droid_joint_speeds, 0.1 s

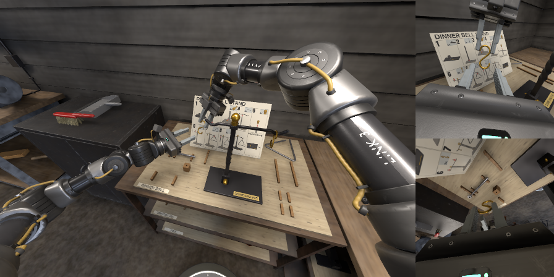R joints 112 -5 -128 49 -44 57 35, 658 19 1034, -8 40 -91, -77 -60 -20, 31. L joints 47 42 -58 112 -10 -14 50, 609 81 1005, 63 -77 -7, -77 -61 -21, 42. Torso joints 692. Base. Head 0 41. Camera 134 1 1396, 75 0 -66, 0 -100 0

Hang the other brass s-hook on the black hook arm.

[0.07, -0.04, -0.09, 0.05, 0.10, 0.09, -0.23, 1.00, -0.04, 0.38, 0.03, 0.34, -0.14, -0.17, 0.12, 0.62, 0.001, 0.000, 0.000, 0.00, 0.00, 0.00]
